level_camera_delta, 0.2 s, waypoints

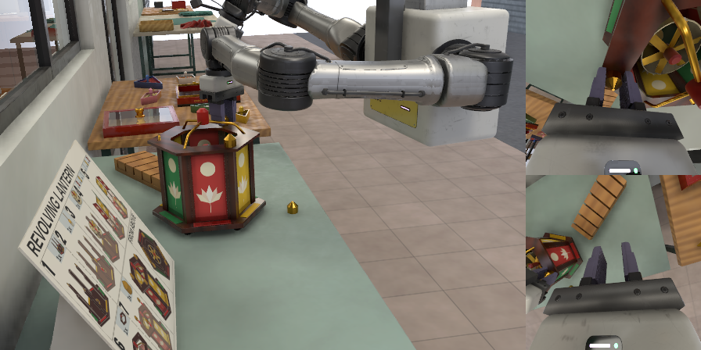R -145 227 1564, -52 85 3, 5 0 100, 27. L -105 341 1329, 0 100 0, -66 0 -75, 25. Base. Camera 548, -1 35 94, 100 3 0

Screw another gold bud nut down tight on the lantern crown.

R500500499 L499500499500530500515
